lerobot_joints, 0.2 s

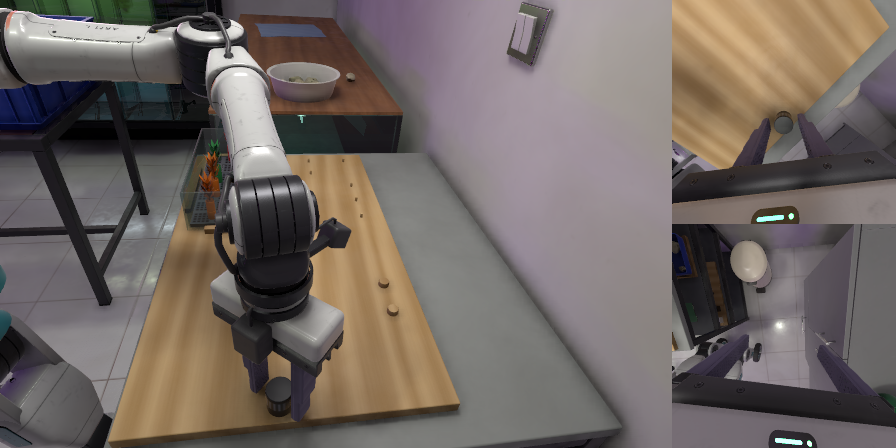R joints -32 127 30 88 121 -85 16, 460 -420 233, 0 0 -100, 0 -100 0, 128. L joints 90 17 -99 85 -89 81 -49, 481 44 45, 0 0 -100, 89 -46 0, 51. Torso joints 351. Base. Camera 542 -206 486, -3 81 -59, 100 8 6
{"right_j1.pos": -32.0, "right_j2.pos": 126.5, "right_j3.pos": 30.3, "right_j4.pos": 87.8, "right_j5.pos": 120.7, "right_j6.pos": -84.6, "right_j7.pos": 15.7, "right_grip.pos": 100, "left_j1.pos": 89.9, "left_j2.pos": 16.7, "left_j3.pos": -99.3, "left_j4.pos": 84.8, "left_j5.pos": -89.2, "left_j6.pos": 80.8, "left_j7.pos": -49.5, "left_grip.pos": 40, "t1.pos": 350.9, "forward.pos": 0.0, "left.pos": 0.0, "turn_left.pos": 0.0}

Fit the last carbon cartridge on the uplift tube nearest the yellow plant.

{"right_j1.pos": -32.0, "right_j2.pos": 126.5, "right_j3.pos": 30.3, "right_j4.pos": 87.8, "right_j5.pos": 120.7, "right_j6.pos": -84.6, "right_j7.pos": 15.7, "right_grip.pos": 100, "left_j1.pos": 89.8, "left_j2.pos": 16.7, "left_j3.pos": -99.4, "left_j4.pos": 84.8, "left_j5.pos": -89.3, "left_j6.pos": 80.7, "left_j7.pos": -49.4, "left_grip.pos": 9, "t1.pos": 350.9, "forward.pos": 0.1, "left.pos": 0.0, "turn_left.pos": 0.0}
